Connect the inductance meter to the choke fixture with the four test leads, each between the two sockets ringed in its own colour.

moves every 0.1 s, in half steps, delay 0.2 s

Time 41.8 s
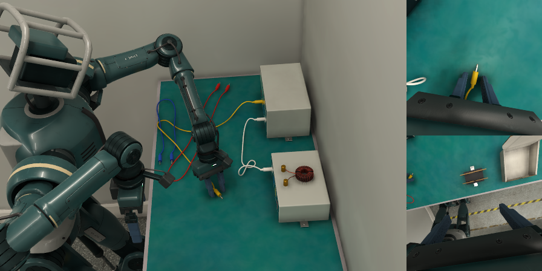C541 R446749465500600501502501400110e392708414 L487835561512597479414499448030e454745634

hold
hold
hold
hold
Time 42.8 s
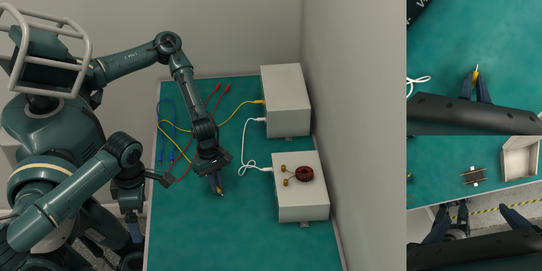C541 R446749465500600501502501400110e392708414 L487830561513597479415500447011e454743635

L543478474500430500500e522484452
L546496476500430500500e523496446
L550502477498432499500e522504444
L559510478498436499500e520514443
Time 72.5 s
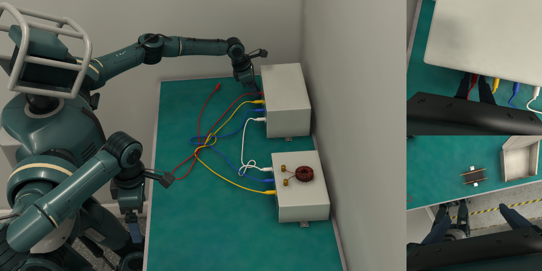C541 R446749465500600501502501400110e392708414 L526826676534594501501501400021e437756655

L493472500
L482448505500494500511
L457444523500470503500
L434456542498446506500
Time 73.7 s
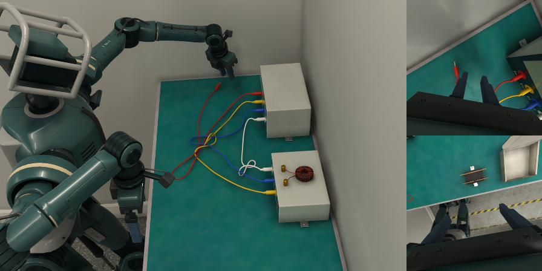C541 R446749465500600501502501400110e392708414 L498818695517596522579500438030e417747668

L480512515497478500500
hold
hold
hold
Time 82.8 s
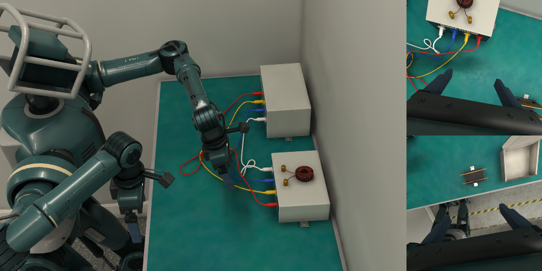C541 R446749465500600501502501400110e392708414 L498791538524597500502500400100e462736609

hold
hold
L500500500
hold
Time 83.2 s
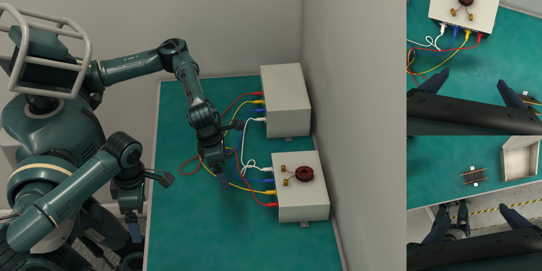C541 R446749465500600501502501400110e392708414 L495789538524597501502500400110e462735610

hold
hold
hold
hold
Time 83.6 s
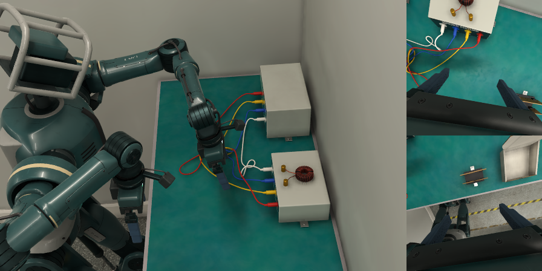C541 R446749465500600501502501400110e392708414 L495789538524597501502500400110e462735610

hold
hold
hold
hold
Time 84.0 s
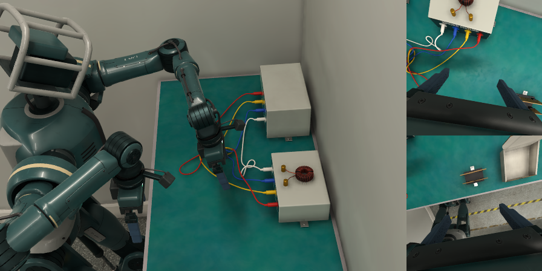C541 R446749465500600501502501400110e392708414 L495789538524597500502500400110e462735610

done
